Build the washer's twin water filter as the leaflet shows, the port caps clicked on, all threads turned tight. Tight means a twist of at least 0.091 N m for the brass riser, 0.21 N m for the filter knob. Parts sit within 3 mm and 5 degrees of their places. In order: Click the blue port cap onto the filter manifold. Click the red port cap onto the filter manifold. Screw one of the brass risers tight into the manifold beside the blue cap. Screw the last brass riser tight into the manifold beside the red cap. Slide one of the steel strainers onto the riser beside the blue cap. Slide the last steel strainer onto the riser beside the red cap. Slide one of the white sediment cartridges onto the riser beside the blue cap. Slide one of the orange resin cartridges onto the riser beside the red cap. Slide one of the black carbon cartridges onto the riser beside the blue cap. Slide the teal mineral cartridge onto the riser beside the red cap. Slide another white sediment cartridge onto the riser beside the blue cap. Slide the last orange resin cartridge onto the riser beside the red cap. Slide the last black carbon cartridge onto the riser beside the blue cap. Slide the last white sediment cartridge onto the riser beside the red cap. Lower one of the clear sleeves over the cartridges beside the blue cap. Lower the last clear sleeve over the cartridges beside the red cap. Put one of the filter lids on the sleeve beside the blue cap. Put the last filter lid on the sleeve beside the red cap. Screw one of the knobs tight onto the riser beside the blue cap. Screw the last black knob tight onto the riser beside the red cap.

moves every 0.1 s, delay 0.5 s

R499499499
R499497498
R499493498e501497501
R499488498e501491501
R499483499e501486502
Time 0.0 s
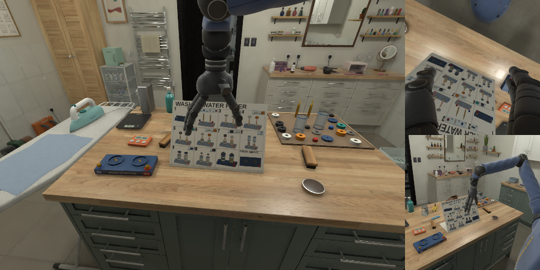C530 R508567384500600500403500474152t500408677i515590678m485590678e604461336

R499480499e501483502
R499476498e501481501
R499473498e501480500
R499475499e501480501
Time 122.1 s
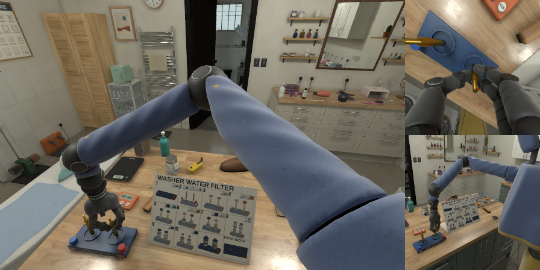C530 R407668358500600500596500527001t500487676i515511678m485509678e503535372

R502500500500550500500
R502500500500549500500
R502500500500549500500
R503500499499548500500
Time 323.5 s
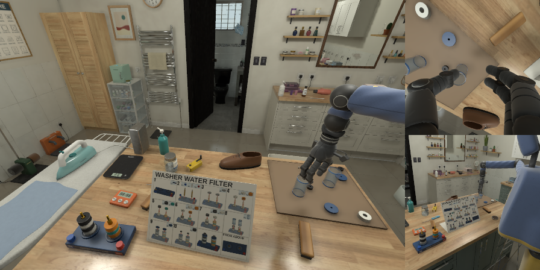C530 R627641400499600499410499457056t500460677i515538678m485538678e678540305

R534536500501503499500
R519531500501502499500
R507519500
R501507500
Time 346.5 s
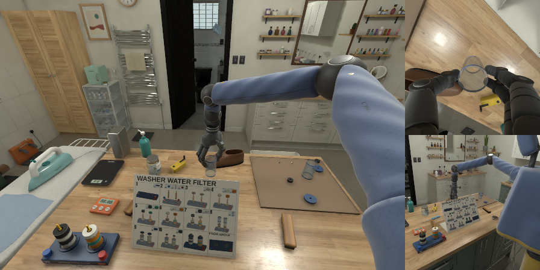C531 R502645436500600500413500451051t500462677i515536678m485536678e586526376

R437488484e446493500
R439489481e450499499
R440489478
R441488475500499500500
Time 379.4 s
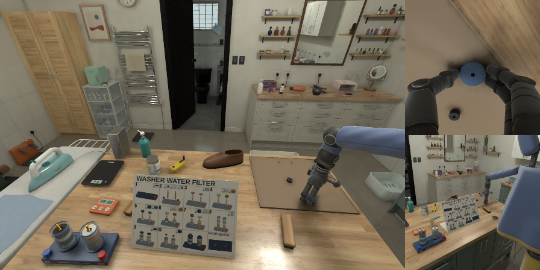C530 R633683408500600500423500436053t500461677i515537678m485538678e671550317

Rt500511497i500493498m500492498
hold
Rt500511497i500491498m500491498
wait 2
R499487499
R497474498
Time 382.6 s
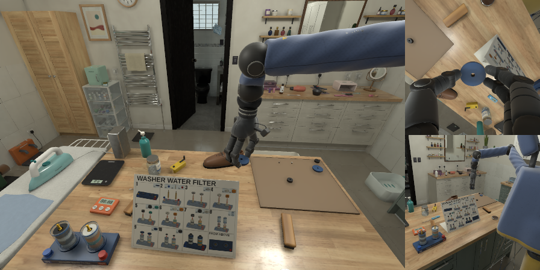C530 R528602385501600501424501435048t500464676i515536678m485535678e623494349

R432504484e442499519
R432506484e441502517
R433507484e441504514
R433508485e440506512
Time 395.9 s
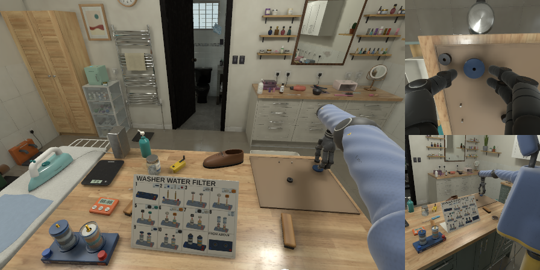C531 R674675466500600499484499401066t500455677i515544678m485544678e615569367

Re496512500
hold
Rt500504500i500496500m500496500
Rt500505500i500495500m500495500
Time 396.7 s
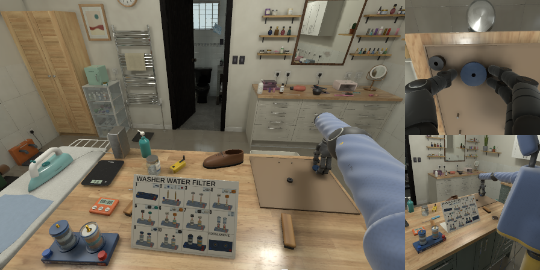C531 R674683466500600499484499401065t500456677i515543678m485543678e613576367

Rt500505500i500495500m500495500
Rt500499500i500501500m500495500
Rt500499500m500494500
Rm500494500
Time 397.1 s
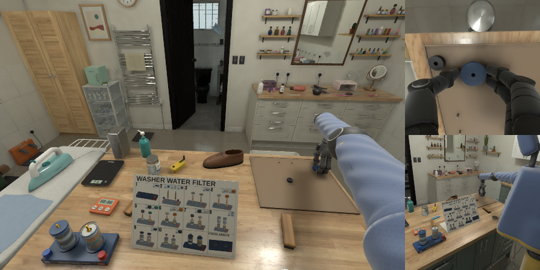C531 R674683466500600499484499401054t500462677i515537678m485541678e613576367

hold
Rm500494500
Rt500503499i500498499m500498499
Rt500507498i500495499m500495498
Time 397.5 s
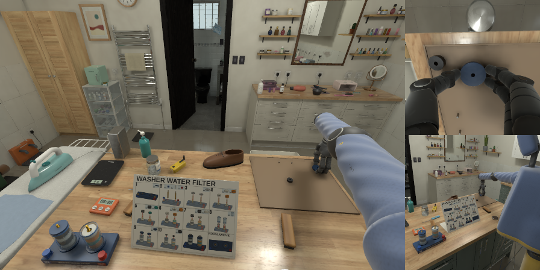C531 R674683466500600499484499401052t500462677i515537678m485538678e613576367

Rt500510498i500493499m500492498
Rt500510498i500493499m500491498
Ri500492499
Rt500509498
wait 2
R498487495
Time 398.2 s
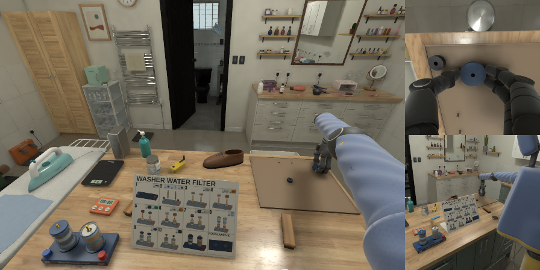C531 R674683466500600499484499401048t500465676i515536678m485535678e613576367

R497476494e507484499
R489467491e517466496
R479461487
R473461483
R469469480
R467475481
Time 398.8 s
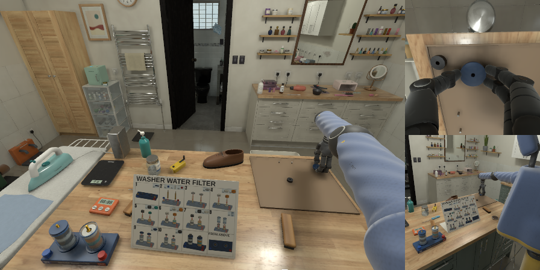C531 R674678466500600500484500401048t500464676i515536678m485535678e614571367

R460475482
R451474479
R444474475
R442475474e511488488
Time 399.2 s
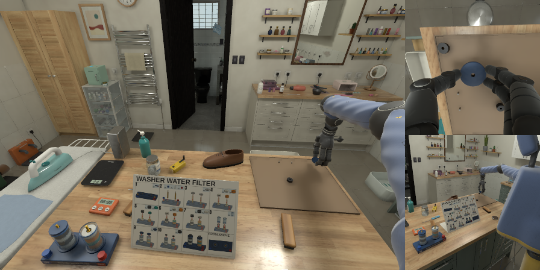C530 R663663462501600501484501401048t500464676i515536678m485535678e635548356

R442477474e506488492
R440479475
R440480474
R440480474
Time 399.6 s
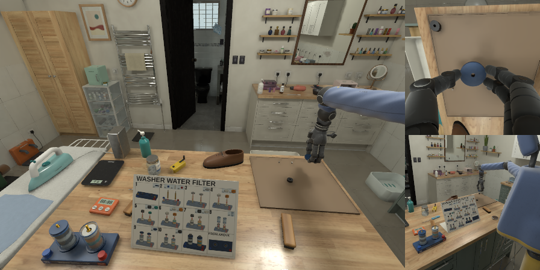C531 R643652453501600501485502401048t500464676i515536678m485535678e647539345

R440479475e494491504
R440480474e491490507
R440479474498499501500e489491509
R439480474e487492511
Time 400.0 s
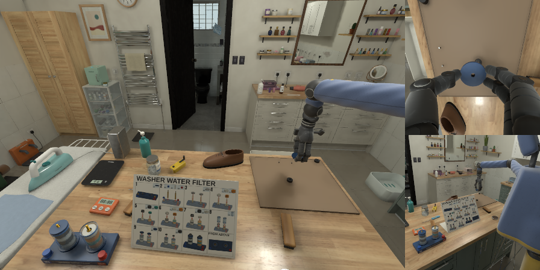C530 R615641441501600502485502401048t500464676i515536678m485535678e651534341

R441481474e485491512
R442481475e482486513
R441480476e476470513
R440480475e469454512
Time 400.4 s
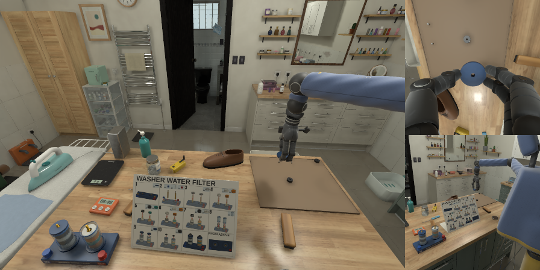C530 R592633432501600502485502401048t500464676i515536678m485535678e649530341

R440479474e469459511
R440480474e471475513
R440482474e469476513
R440483475e464471512
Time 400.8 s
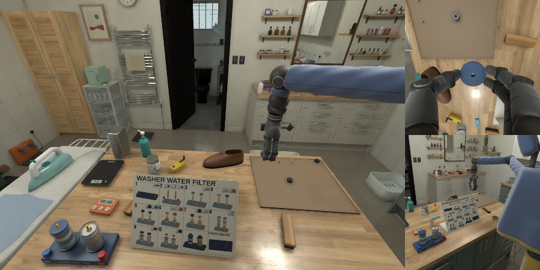C530 R567624422501600501486502401048t500464676i515536678m485535678e642520346

R440483474e463476513
R439483474499499501500e463484515
R439485474e462488515
R439486474e460490515
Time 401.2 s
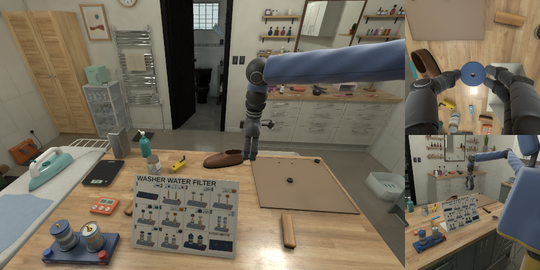C530 R542615411501600501486502401048t500464676i515536678m485535678e628505351

R439487474e458491515
R439487474e454484511
R439489474e449476505
R439489473e449480505
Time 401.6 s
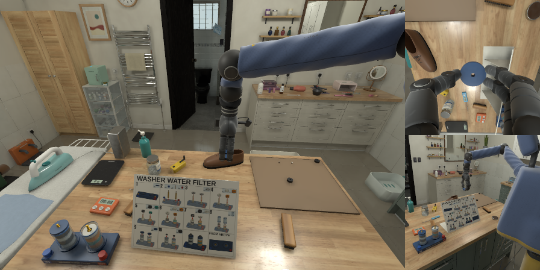C530 R516608401501600501486502401048t500464676i515536678m485535678e611495356

R439491473499500501500e450491508
R439494475e450497509
R439498475e448500508
R438501474e446503507
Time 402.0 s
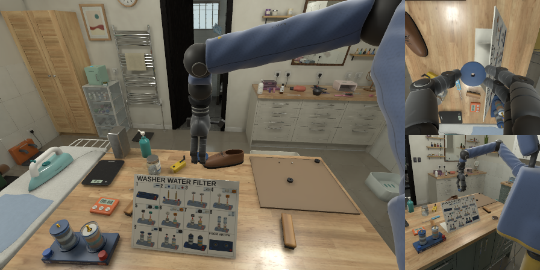C530 R490603390501600501486501401048t500464676i515536678m485535678e589485360

R439505474500499501500e445506506
R440509474e445509505
R441514474e444513505
R443521476e444519505
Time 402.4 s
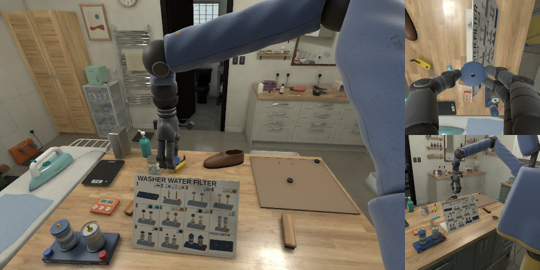C530 R463601379500600500486500401048t500464676i515536678m485535678e566482363

R445527477e445522503
R447531477i500491498m500493499e446524501
R449533478e447527500
R450535479500500501500e447530498
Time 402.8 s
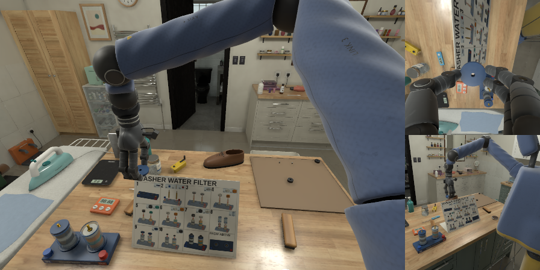C530 R437605368501600500487500401048t500464676i515536678m485535678e540484364

R454539480e450532497
R459542483
R469541487e466539501
R482535493e480536504
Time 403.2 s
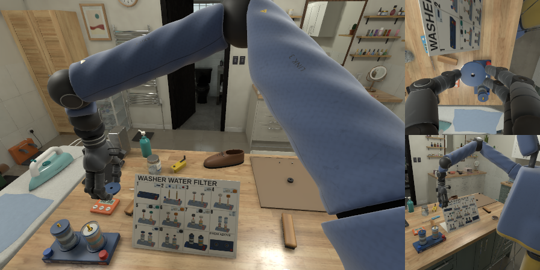C530 R414619358501600500487500401048t500464676i515536678m485535678e515494364

R493524497e491525504
R499510499
R501502499
hold
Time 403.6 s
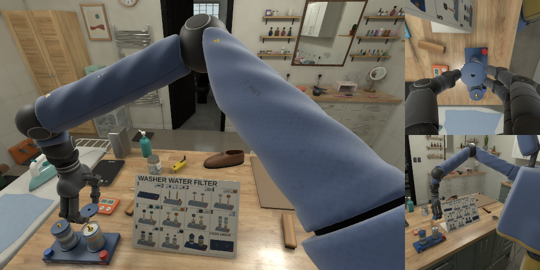C530 R396637350501600500487500401048t500464676i515536678m485535678e496508362

R501499499500499500500
hold
hold
hold
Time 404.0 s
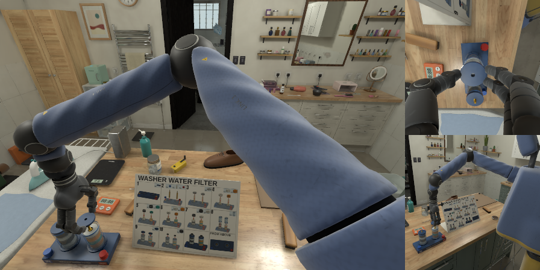C530 R394643350500600500487500401048t500464676i515536678m485535678e493514363

hold
hold
R499499498
hold
hold
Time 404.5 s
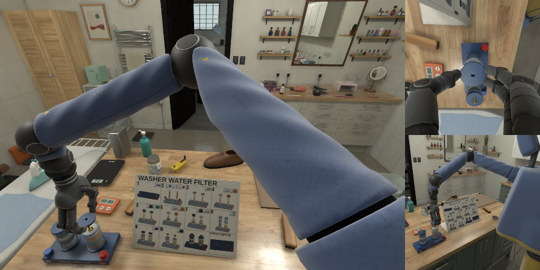C530 R394643350500600500488500401048t500464676i515536678m485535678e494514363

hold
R499506497
R499513496
R499514497
R499511498
R500511498
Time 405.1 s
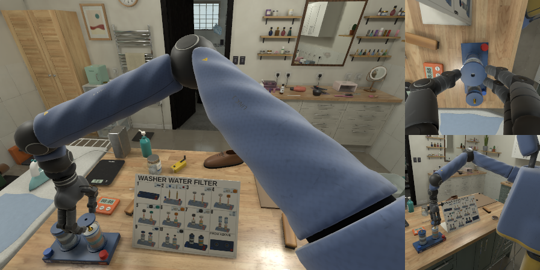C530 R394643350500600500488500401048t500464676i515536678m485535678e493514363

R500511499
R500506499500495500500
R500501499500489500500
R500501499501484500500
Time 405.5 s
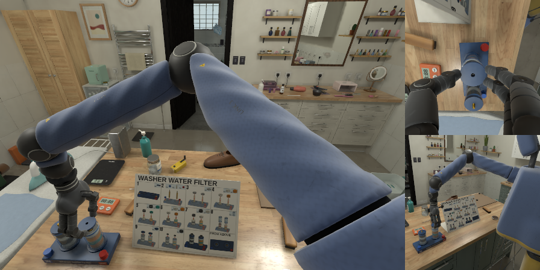C530 R394649349500600500488500401048t500464676i515536678m485535678e492518363

R499502499501480500500e495492495
R499502499500478500500
R500502498500477500500
R500502498500477500500
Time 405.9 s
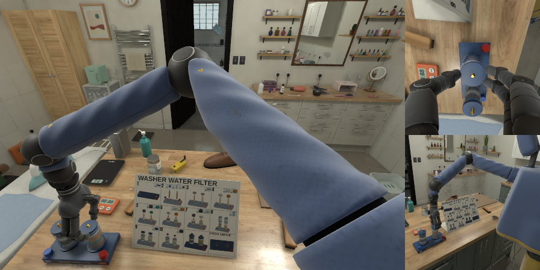C530 R394652349500600499496499400048t500464676i515535678m485535678e491519363

R499501498501478500500
R500500499501482500500
R500500499500487500500
R500500498500493501500
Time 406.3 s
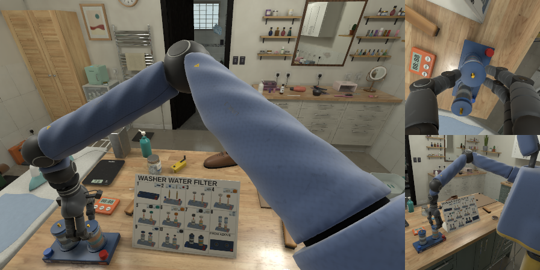C530 R394653349500600500528500404048t500464676i515535678m485534678e489516361

hold
hold
hold
R500499499t500505499i500496499m500497500
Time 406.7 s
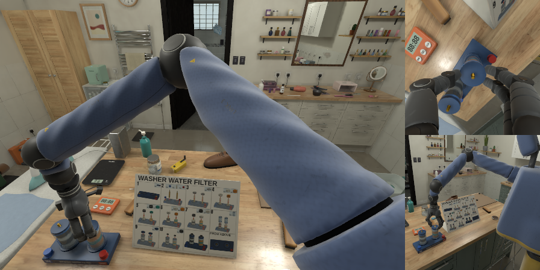C530 R394654349500600500553500415048t500464676i515535678m485534678e488513359

Rt500499500i500499500m500499500
Rt500498500i500501500m500501500
Rt500497500i500503500m500503500
Rt500497500i500504500m500504500
Rt500493500i500508500m500508500
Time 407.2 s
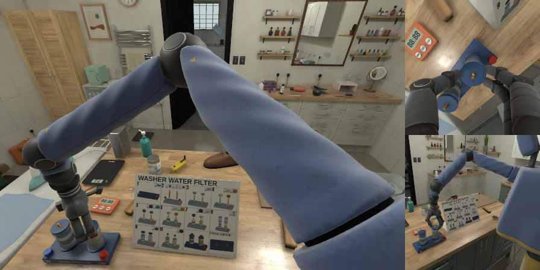C530 R394654349500600500555501416048t500464676i515535678m485534678e488512360

R500498499i500506500m500507500
hold
R500497499
R500487499e499492497
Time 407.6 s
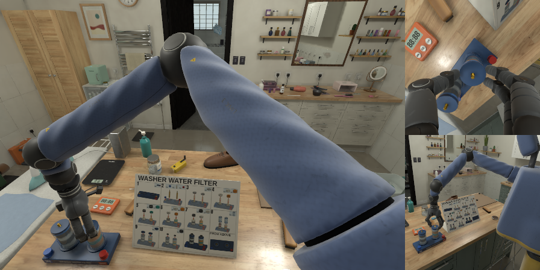C530 R394654349500600500554500416054t500461676i515538678m485537678e488513360

R501474500t500504501i500496501m500495500e503484496
R506459504500498499500t500512501i500488501m500488500e513474497
R514450511500497500500t500512500i500488500m500488500e523467498
R526448519499496500500t500502499i500498499m500498499e533464500
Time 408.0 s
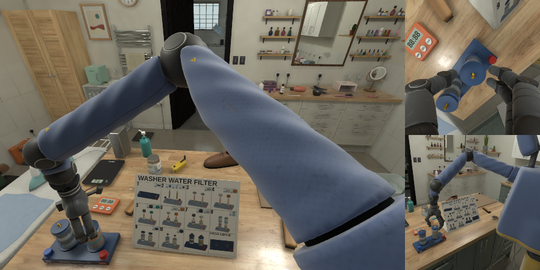C530 R394653349500600500554500416066t500455676i515544678m485543678e488512360

R535452526499494499500t500505499i500496499m500495499
R539456532500493499500t500502500i500499500m500499500
R541460533500493500500t500506499i500495500m500495500
R543462533500493500500t500508498i500494499m500494499
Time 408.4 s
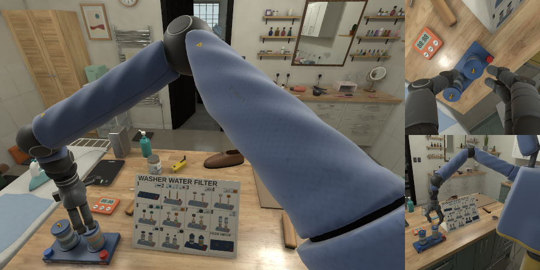C530 R397638352500600501556501417047t500464677i515535678m485534678e495500358

R545464533500493499500t500501500i500498500m500498500e542475497
R548470531500493499500t500501500i500499500m500499500e542478496
R552478529500493499500t500497502i500501501m500502501e544483498
R556487529500492499500t500498501e546489499
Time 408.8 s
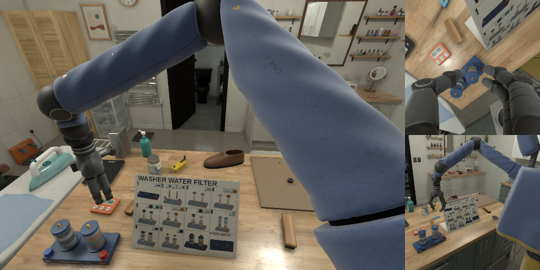C530 R413618365499600500564501423041t500468676i515532678m485531678e514486359

R558493528500492499500e546493500
R559499525500492499500e546497500
R560501524501492499500e546498499
R561506522501492499500e544501499
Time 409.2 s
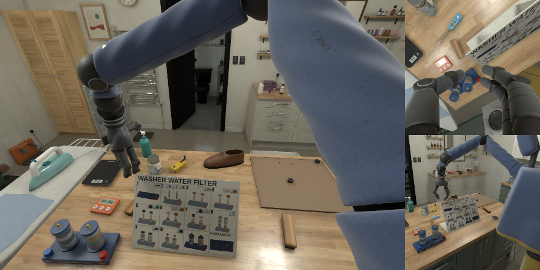C530 R438605381499600500573500432037t500470676i515530678m485529678e535476358

R561508521500492499500e543503499
R561511520500492499500e542505498
R560513519501492499500e541507498
R560515518501492499500e540508497
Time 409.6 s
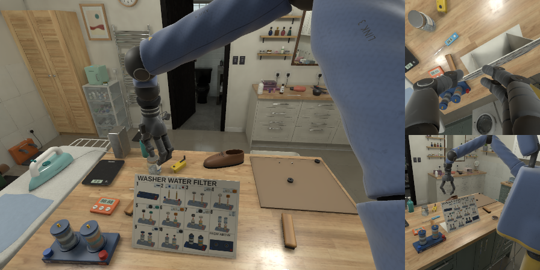C530 R461604392499600500580500441038t500469677i515530678m485530678e557473357

R560516517500492499500e538509497
R560517517500491499500e537511496
R560518517501491499500e536512496
R559520516501492499500e534513496
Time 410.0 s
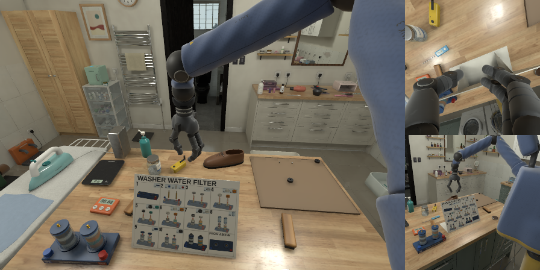C530 R488610402500600500587500451038t500469677i515530678m485530678e577474356

R559520515500492499500
R559521515500492499500e539524498
R558521515501492500500e545534498
R558522514501492500500e551545498
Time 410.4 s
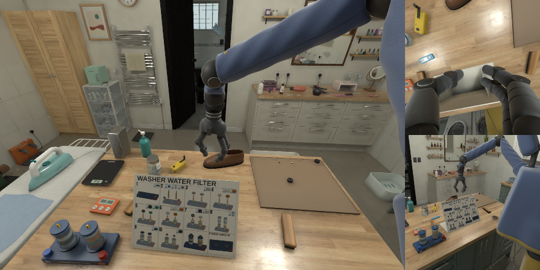C530 R515618410500600500593500464038t500469677i515530678m485530678e594478354

R557521514501493499500e552555498
R557521514501493499500e550560496
R559522514500492499500e547562493
R559521514500492499500e540557491
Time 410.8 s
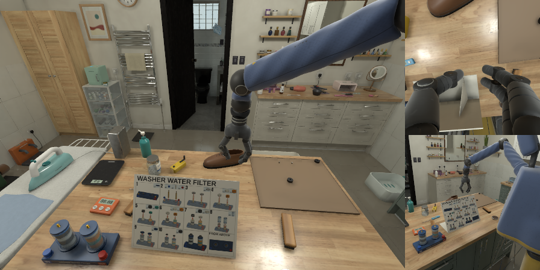C530 R541628418499600499597501476038t500469677i515530678m485530678e612488352

R559521514501493499500e529538489
R559521515501493499500e520525490
R558521515501493499500e518529492
R557524515501493499500
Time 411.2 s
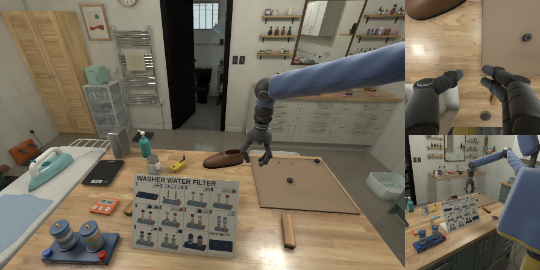C530 R567639425499600499599501488038t500469677i515530678m485530678e635512349

R557527514501494499500
R551531513501494499500
R543535511501494499500
R528533508501496499500e498524506
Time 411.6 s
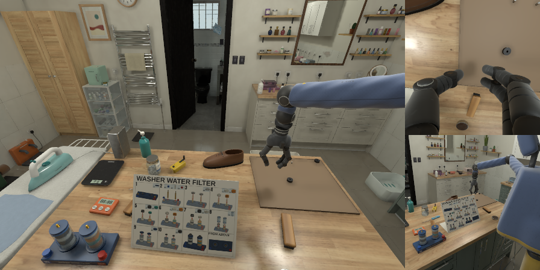C530 R593649432499600499600501499038t500469677i515530678m485530678e646527344

R513527504e498522505
R503515501e498515504
R499504499e498508503
R498498499501500500500e497502503
